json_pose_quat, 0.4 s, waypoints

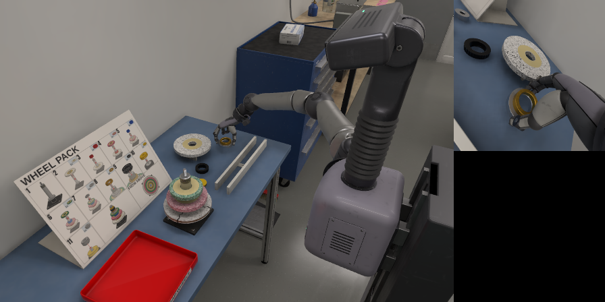R 579 -409 47, -5 18 -98, 97 23 -1, 52, tips 13 6 105, 20 70 105, 5 71 105, -9 36 47. Base. Camera 49 566 806, 38 -71 -59, -88 -47 0
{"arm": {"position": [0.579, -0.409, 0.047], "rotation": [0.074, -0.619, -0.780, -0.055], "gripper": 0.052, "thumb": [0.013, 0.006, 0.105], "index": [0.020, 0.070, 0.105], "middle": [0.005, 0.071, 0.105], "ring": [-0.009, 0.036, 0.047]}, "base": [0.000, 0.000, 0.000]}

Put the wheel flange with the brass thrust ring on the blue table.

{"arm": {"position": [0.581, -0.419, 0.012], "rotation": [0.070, -0.620, -0.780, -0.053], "gripper": 0.037, "thumb": [0.014, 0.028, 0.102], "index": [0.019, 0.060, 0.104], "middle": [0.005, 0.059, 0.103], "ring": [-0.009, 0.036, 0.048]}}
